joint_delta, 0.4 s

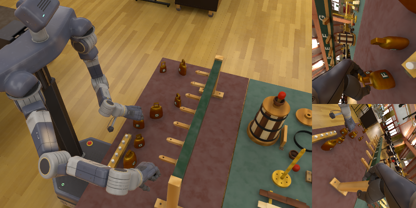R joints 36 77 -42 43 83 -96 -97, 638 -299 311, 34 1 -94, -3 100 0, 18, tips 15 24 125, 15 70 125, 6 43 74, -10 40 66, -22 39 60. L joints 2 8 -52 99 -48 -104 28, 392 134 104, -6 64 -76, -100 -9 0, 13, tips 15 -26 124, 15 -65 125, 7 -44 64, -9 -41 57, -21 -41 52. Torso joints 607. Base. Camera 815 -703 1256, -24 62 -75, 93 36 0

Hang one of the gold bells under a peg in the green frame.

R500500500500500500500499t501499500i500500500m500501500r500500499l500500499 L527508500567539593338487t501487497i502513496m500499499r499497499l500499499 B500500500
